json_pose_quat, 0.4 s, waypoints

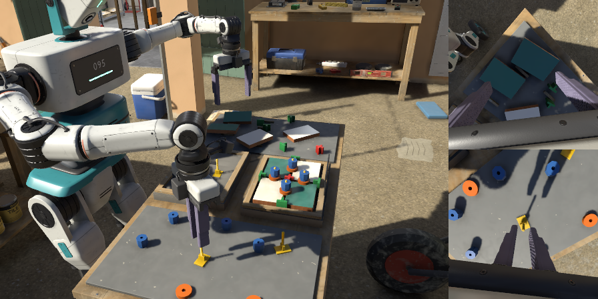R 609 -270 81, 0 0 -100, 83 -56 0, 24. L 376 411 126, 0 0 -100, 50 87 0, 128. Camera 969 -827 659, -40 78 -48, 90 44 -4
{"right": {"position": [0.609, -0.270, 0.081], "rotation": [0.000, -0.883, -0.469, 0.001], "gripper": 0.024}, "left": {"position": [0.376, 0.411, 0.126], "rotation": [0.001, 0.258, 0.966, 0.000], "gripper": 0.128}}

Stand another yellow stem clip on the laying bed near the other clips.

{"right": {"position": [0.610, -0.270, 0.047]}}
